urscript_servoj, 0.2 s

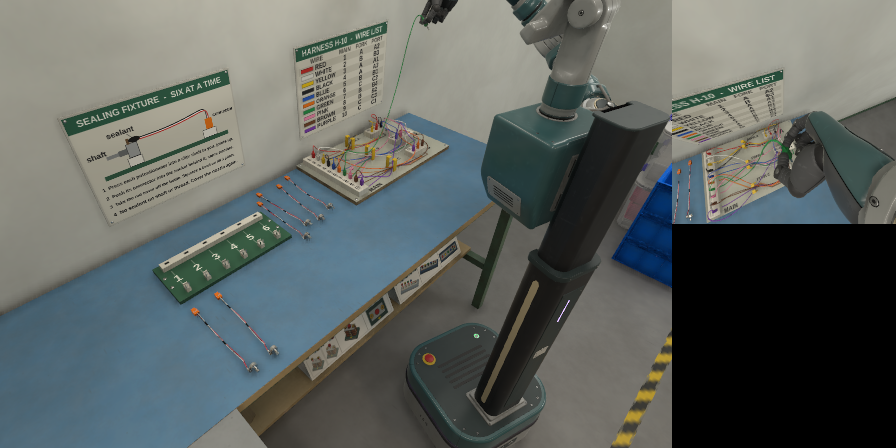R joints 108 30 -67 72 85 -95 80, 626 -64 1240, -7 56 -83, 87 -37 -32, 0, tips 18 37 105, 20 56 107, 6 45 62, -10 44 56, -22 41 51. Torso joints 642. Base. Camera -473 777 1608, 68 -33 -65, -45 -90 -1
servoj([1.8840, 0.5279, -1.1644, 1.2598, 1.4860, -1.6652, 1.3979])
rq_move(255)
set_thumb([0.018, 0.037, 0.105])
set_index([0.020, 0.056, 0.107])
set_middle([0.006, 0.045, 0.062])
set_ring([-0.010, 0.044, 0.056])
set_little([-0.022, 0.041, 0.051])
set_torso([0.642])
set_base([0.000, 0.000, 0.0000])

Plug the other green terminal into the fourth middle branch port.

servoj([1.8427, 0.5409, -1.1881, 1.1889, 1.4587, -1.6595, 1.3327])
set_thumb([0.019, 0.045, 0.101])
set_index([0.021, 0.048, 0.102])
set_middle([0.006, 0.045, 0.063])
set_base([0.000, 0.000, -0.0003])
